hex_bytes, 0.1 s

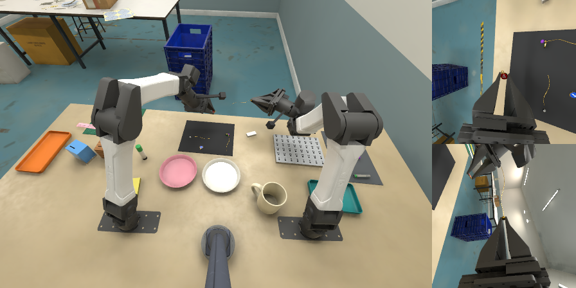R 154 471 582, -82 -8 57, 0 -99 -14, 6. L -15 546 600, 37 86 36, -21 45 -87, 14. Camera 638, 0 80 61, 100 0 0

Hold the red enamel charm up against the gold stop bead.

8028078017D68017E5F618678117EB8EB8B88C0D0B
